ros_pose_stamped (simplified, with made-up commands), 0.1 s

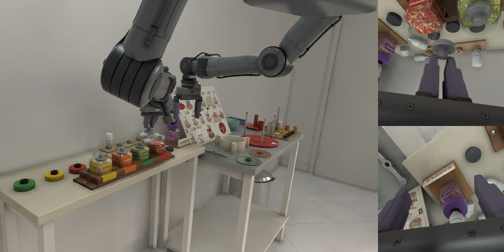R 574 -75 963, 0 0 -100, 0 100 0, 94. L 496 136 964, 62 -9 -78, 14 99 0, 12. Base. Camera -434 572 1220, 81 -53 -24, -53 -84 7
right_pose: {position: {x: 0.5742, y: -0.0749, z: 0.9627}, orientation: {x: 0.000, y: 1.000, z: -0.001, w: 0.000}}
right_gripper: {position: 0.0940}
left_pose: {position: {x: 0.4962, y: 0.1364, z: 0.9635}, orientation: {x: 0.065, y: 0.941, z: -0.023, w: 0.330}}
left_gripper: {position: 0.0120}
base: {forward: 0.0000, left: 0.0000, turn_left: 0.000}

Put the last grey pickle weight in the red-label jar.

right_pose: {position: {x: 0.5742, y: -0.0749, z: 0.9626}, orientation: {x: 0.000, y: 1.000, z: 0.000, w: 0.000}}
left_pose: {position: {x: 0.5044, y: 0.1058, z: 0.9539}, orientation: {x: 0.102, y: 0.935, z: -0.036, w: 0.337}}
left_gripper: {position: 0.0000}
base: {forward: -0.0001, left: 0.0001, turn_left: 0.000}
